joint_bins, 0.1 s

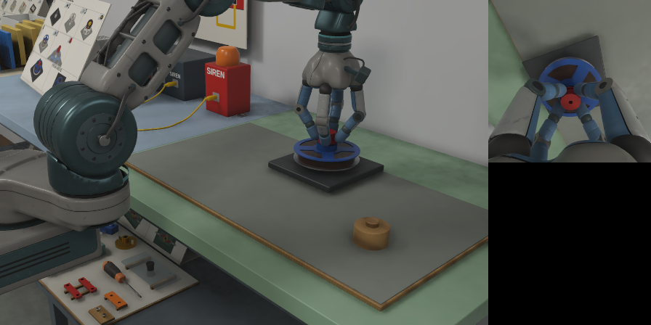R joints 71 -65 37 66 0 77 -121, 586 -202 938, 0 0 -100, -44 90 0, 26, tips 0 -20 158, 23 0 158, 0 25 158, -23 0 158. Torso joints 533. Base. Camera -233 -875 1308, 62 69 -38, 75 -67 0

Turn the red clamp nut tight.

130 125 130 125 128 129 173 14 128 131 127 124 128 126 128 124 126 132 128 126 128 128 128 128
